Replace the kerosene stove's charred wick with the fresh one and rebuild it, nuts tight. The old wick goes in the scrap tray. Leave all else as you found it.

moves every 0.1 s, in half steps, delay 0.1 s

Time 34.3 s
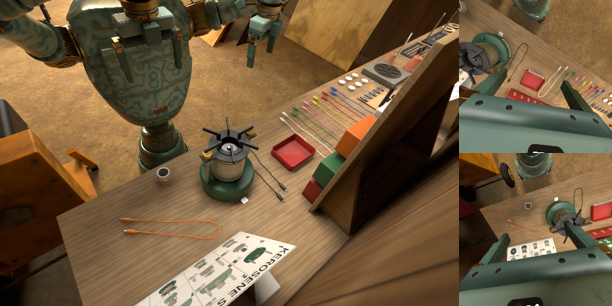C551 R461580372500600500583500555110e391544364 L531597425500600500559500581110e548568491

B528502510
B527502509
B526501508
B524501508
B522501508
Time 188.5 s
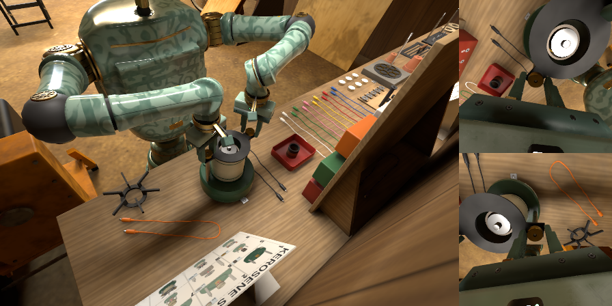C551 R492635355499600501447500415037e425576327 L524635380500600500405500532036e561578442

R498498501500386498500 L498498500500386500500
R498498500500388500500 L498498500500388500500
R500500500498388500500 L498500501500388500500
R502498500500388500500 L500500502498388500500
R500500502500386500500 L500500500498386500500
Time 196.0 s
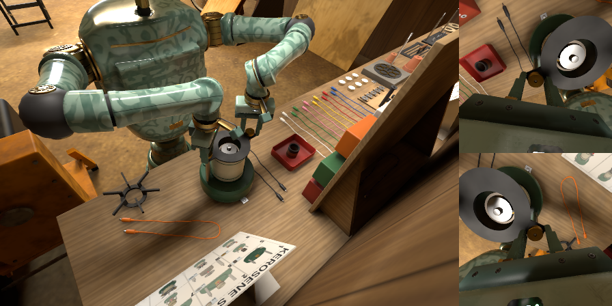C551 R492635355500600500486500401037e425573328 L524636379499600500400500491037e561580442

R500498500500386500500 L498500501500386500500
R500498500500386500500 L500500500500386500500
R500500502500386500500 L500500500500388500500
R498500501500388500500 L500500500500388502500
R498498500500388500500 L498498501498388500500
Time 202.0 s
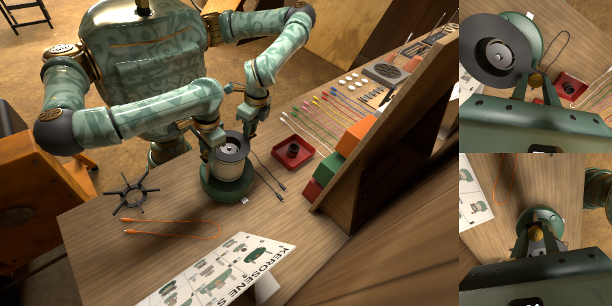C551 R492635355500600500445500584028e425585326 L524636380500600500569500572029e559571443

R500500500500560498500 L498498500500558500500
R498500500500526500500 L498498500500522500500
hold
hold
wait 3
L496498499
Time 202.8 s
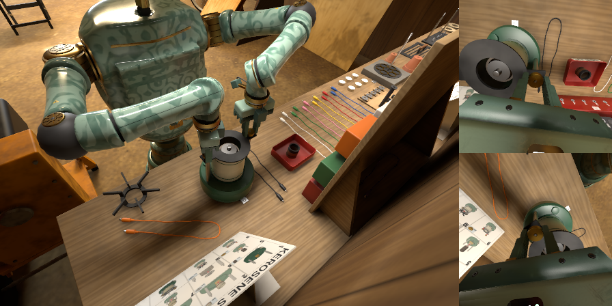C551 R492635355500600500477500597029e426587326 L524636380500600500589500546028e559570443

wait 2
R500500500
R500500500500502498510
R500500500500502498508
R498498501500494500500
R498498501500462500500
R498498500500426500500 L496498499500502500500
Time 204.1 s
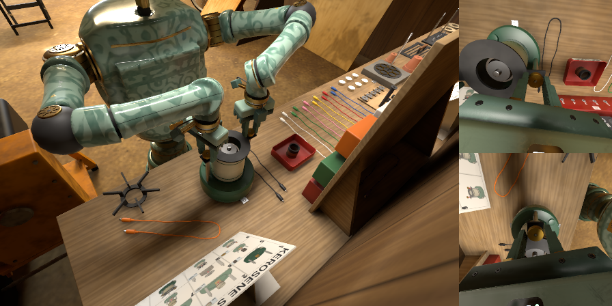C551 R492635355500600500421500561037e425583326 L524636380500600500589500545028e559570442

R498498501
R498498501500500500485
hold
hold
hold
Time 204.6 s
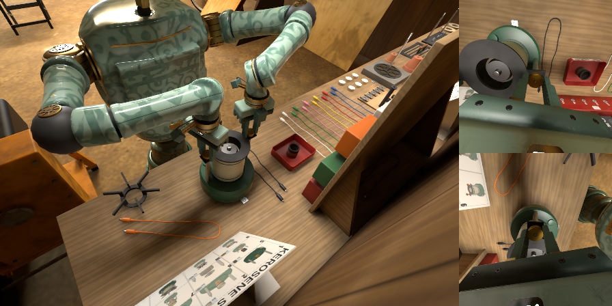C551 R492635355500600500420500560029e425583326 L524636380500600500589500545028e559570442

R498498500500522500500
R498498500500558500490
R498500500500586500500
R500500500500596500500
R498500500500576500500
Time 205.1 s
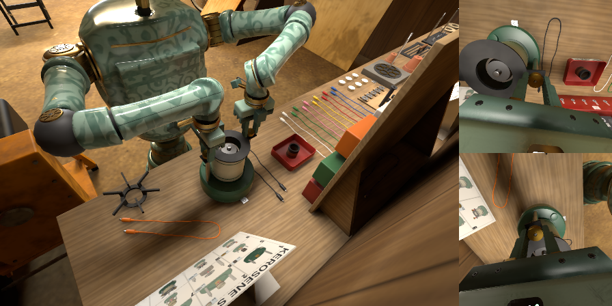C551 R492635355500600500453500588029e425585326 L524636380500600500589500545028e559570442

R498500500500540500500
hold
R498500500500504500500
hold
hold
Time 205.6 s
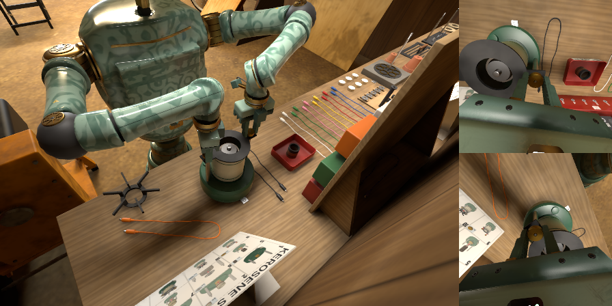C551 R492635355500600500477500597029e425587326 L524636380500600500589500545028e559570442

L498498500500500500500
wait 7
R498500500500500500513 L498500500500500500514
hold
hold
hold
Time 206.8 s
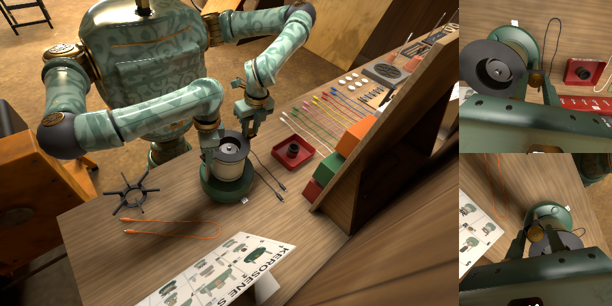C551 R492635355500600500477500597042e425587326 L524636380500600500589500545028e559570442

hold
R500498502
R500492502 L500492502
R500468502 L500470502500502500500
R494450500 L501446504500498500500
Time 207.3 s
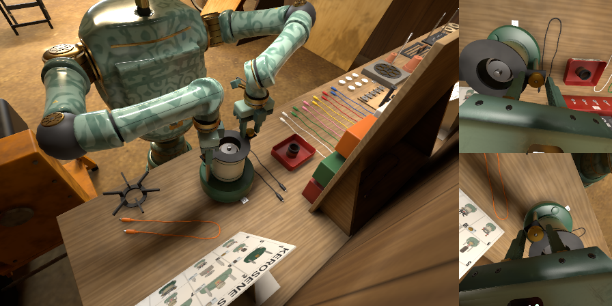C551 R492635355500600500477500597042e425587326 L524635379500600500589500545042e558570442

R470462497500502500500 L511432521500478500500
R442494492500504500486 L527434542500454500540
R426532490500506500500 L544458563500430500540
R422560489 L555484578500414500540
R422574489500504500500 L561498586500406500540
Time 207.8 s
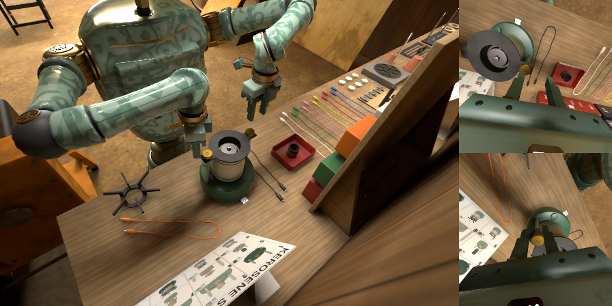C551 R482631354500600500480500598028e416585323 L529621387500600500572500569042e560564453

R422576491500504502500 L561502586500404500540
R420574490500504502500 L559502585502404500537
R419574488500506500500 L558500583502408500500
R420574488 L545500567502426500500
R422574489501504502500 L531500547502448500500
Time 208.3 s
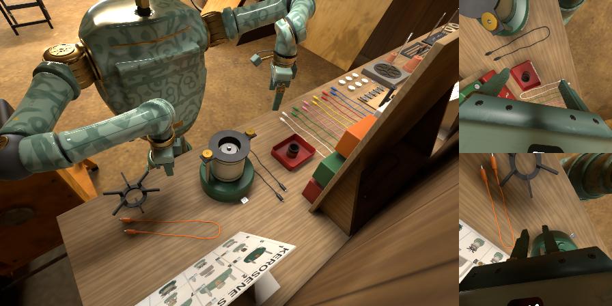C551 R461651350501600500484500599028e395598319 L546621409500600499495501600100e564571479

R422574489501504502500 L516500525502472499500
R424570489500504500500
R434558492500504500500
R454540495 L500500500
R478520497
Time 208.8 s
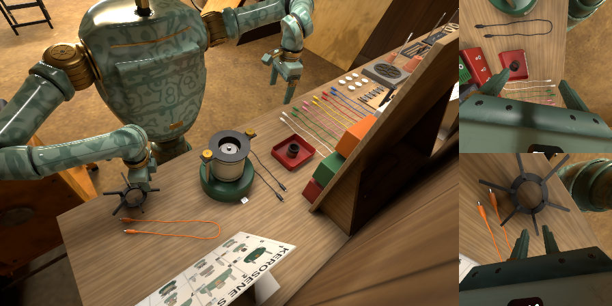C551 R441670348501600501487499599028e373607322 L550621415500600500470500596100e563574486

hold
hold
R500500502500502500500
hold
hold
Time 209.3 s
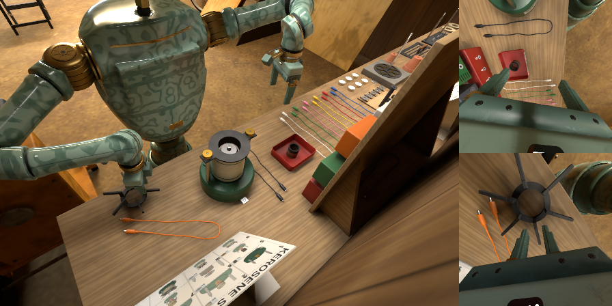C551 R439672347500600501488500599028e370607323 L550621415500600500471500596100e563574486

R500498500
hold
L500500502
L501500502
hold
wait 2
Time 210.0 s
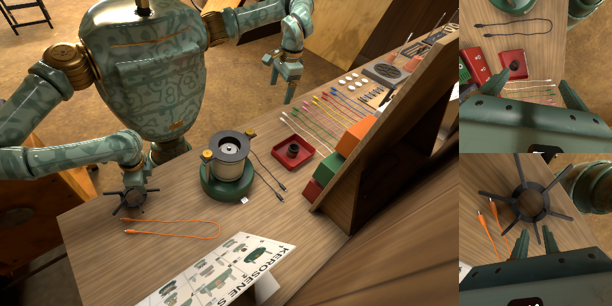C551 R439672347500600501488499599028e370607323 L550621415500600500471500596100e563574486

R498520500
R498540500
R498548500498498500500
R498542501
R500526502
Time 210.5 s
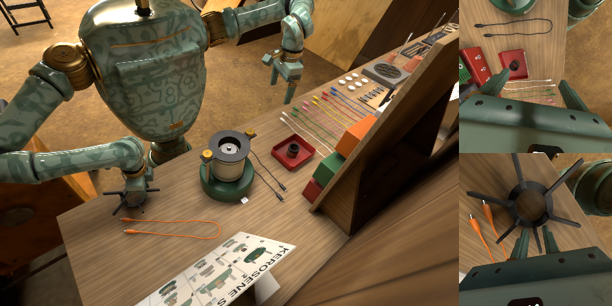C551 R438680347500600500488500599028e371611324 L550621415500600500471500596100e563574486

hold
R500500500500500500500
R500498500500500500472
hold
hold
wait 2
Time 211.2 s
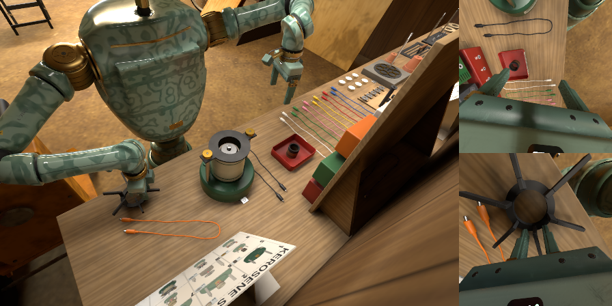C551 R438683347500600500488500599028e371612324 L550621415500600500471500596100e563574486

hold
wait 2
R498494501
R500472502e501482496
R506444501e506468491
R523422508500496502500
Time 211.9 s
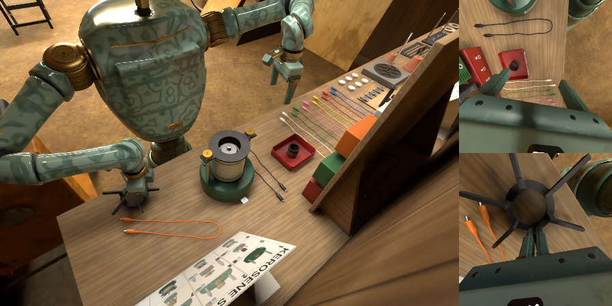C551 R438680347501600500488500599006e371611324 L550621415500600500471500596100e563574486

R542412515500492502500
R559412521500488500500
R570418524500486500500
R574422527500486500500
R574422527500486500500
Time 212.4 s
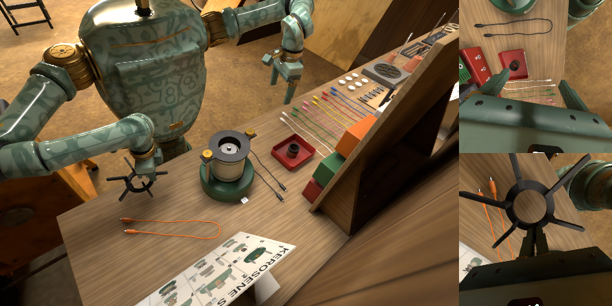C551 R450659351500600500480500598006e384602319 L550621415500600500471500596100e563574486

R574422527500486500500
R572422526500486500500
R572422526500486500500
R574424527500486500500
R578426528500484500500
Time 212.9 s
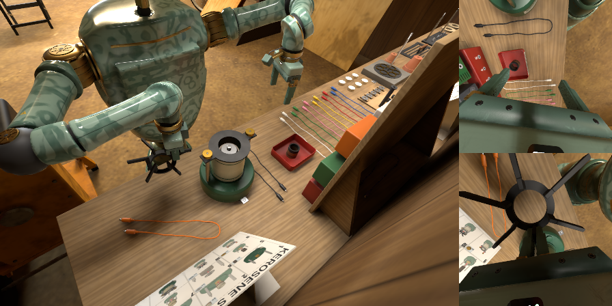C551 R467641357500600500469500595006e408591320 L550621415500600500471500596100e563574486

R579434528500484498500
R585450530500484498500
R595466534498482500500
R598480535498482500500
R600492536499480498500
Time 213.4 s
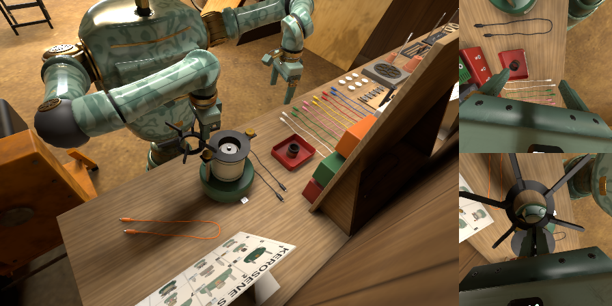C551 R489625365500600501455499589006e430579329 L550621415500600500471500596100e563574486

R601504534500480498500
R591514531499482498500
R563530522499488498500
R531542510
R508530500
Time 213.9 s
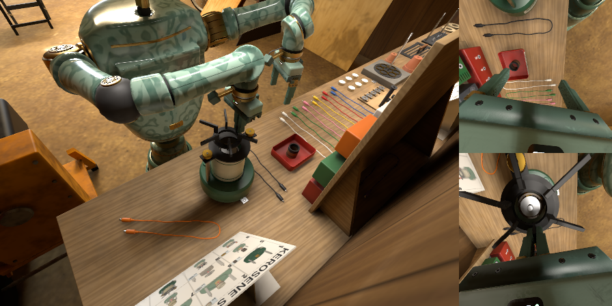C551 R516626374500600500440500580006e449579344 L551621415500600500471500596100e563574486

R499512498
hold
hold
hold
hold
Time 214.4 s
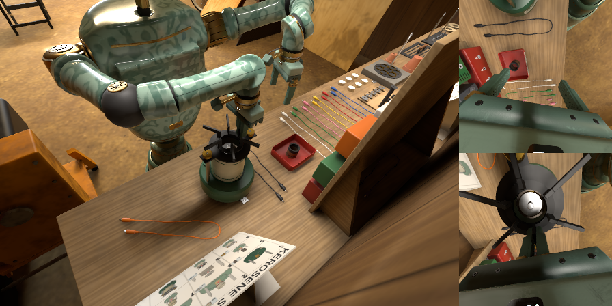C551 R517631374501600500440500580006e450581344 L550621415500600500471500596100e563574486

R498498500500500502500
hold
R500500502
R500504502
R498508501
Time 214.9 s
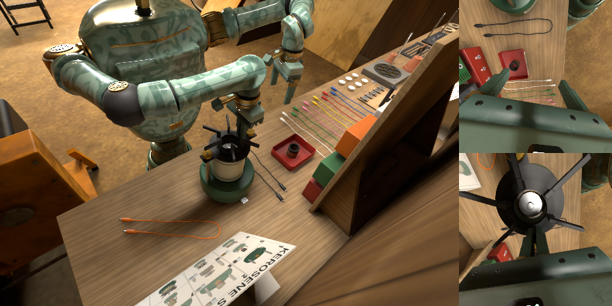C551 R517631374500600500440500580006e450582345 L550621415500600500471500596100e563574486

R498508500
R498506500
R498506500
R498506501
hold
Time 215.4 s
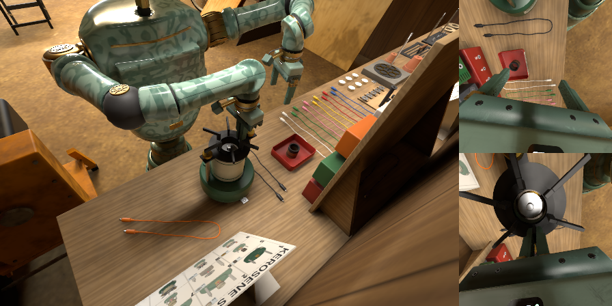C551 R517634374500600500440500580006e450583344 L550621415500600500471500596100e563574486

R500498500
hold
R498498501
R498498501
hold
hold
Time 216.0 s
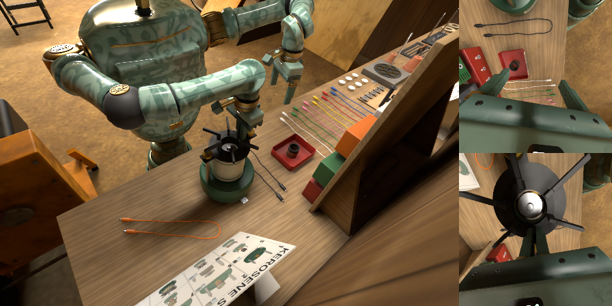C551 R517634374500600500440500580006e451583344 L550621415500600500471500596100e563574486

R498500501500500500522
hold
hold
R500498500
R500496500
R500476500
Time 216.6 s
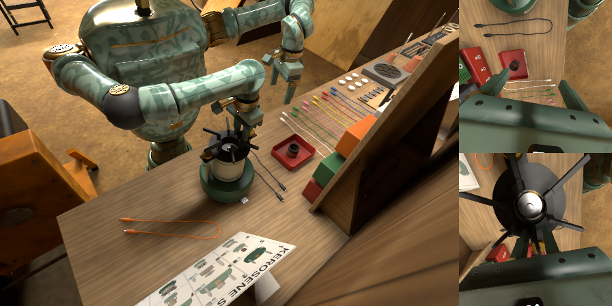C551 R517634374500600500440500580028e451583344 L550621415500600500471500596100e563574486

R498448500
R492424498
R481412493
R454434476
R425472461500498500540
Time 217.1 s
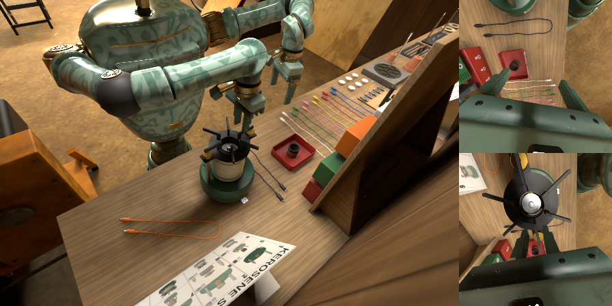C551 R516622374500600500440500580028e449574345 L550621415500600500471500596100e563574486

R409498452500500500540
R403506451500500502540
R403510451500500502532
R405510453
R405510451
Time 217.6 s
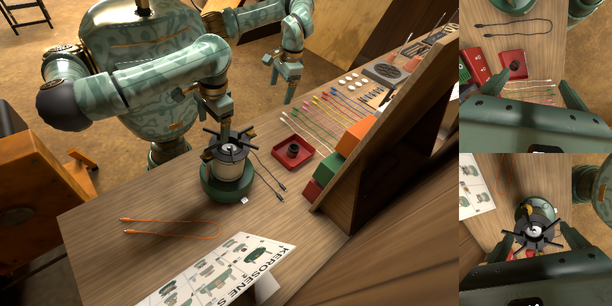C551 R493617362501600500440501580100e428573330 L550621415500600500471500596100e563574486

R405510451
R405512451
R405512451
R403510451
R405510453
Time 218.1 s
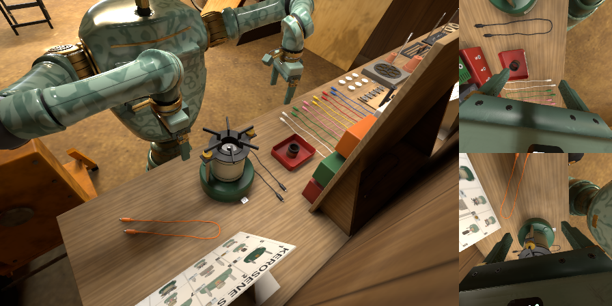C551 R468619349501600500440501580100e402576321 L550621415500600500471500596100e563574486

R421510462
R441506473
R469504486
R489502495
hold
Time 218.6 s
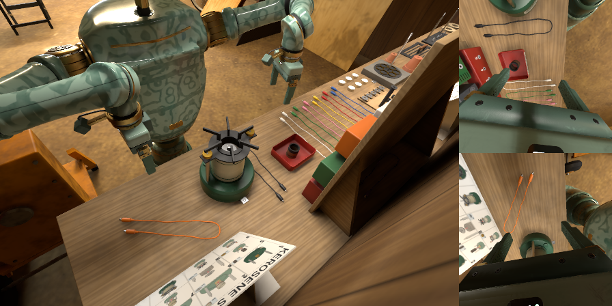C551 R450621340501600500440501580100e381578321 L550621415500600500471500596100e563574486

hold
hold
hold
hold
hold
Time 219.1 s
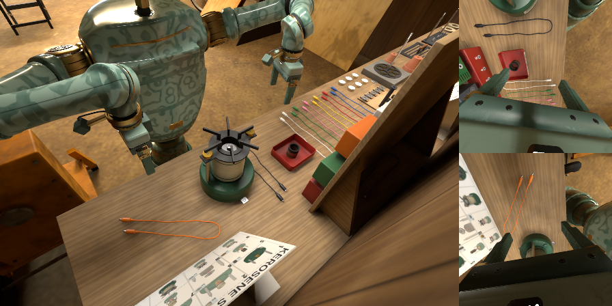C551 R450621340500600500440500580100e381578321 L550621415500600500471500596100e563574486

hold
hold
hold
hold
hold
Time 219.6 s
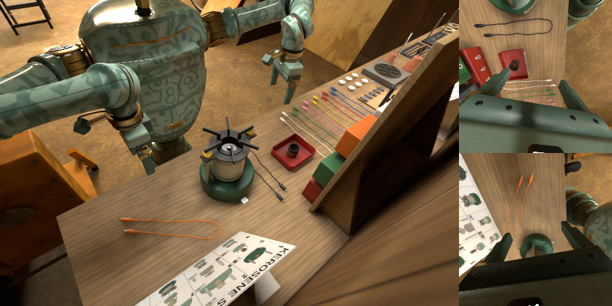C551 R450621340500600500440500580100e381578321 L550621415500600500471500596100e563574486

done
